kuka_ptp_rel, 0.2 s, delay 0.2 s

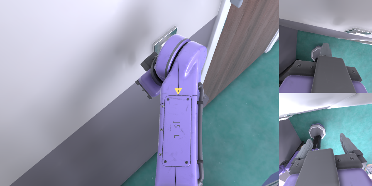R joints 158 -7 -34 52 140 147 98, 478 -340 1386, 0 0 -100, 0 -100 0, 94. L joints 160 1 51 72 -3 -97 77, 490 -9 1318, 37 0 -93, 0 -100 0, 0. Torso joints 768. Camera 251 228 1988, 32 -28 -91, -69 -72 -2

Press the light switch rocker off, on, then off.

R: PTP_REL {A1 -0.18, A2 0.07, A3 0.06, A4 -0.32, A5 -0.21, A6 0.27, A7 -0.09}
L: PTP_REL {A1 -2.28, A2 -4.92, A3 2.17, A4 -0.19, A5 -11.73, A6 6.28, A7 6.67}
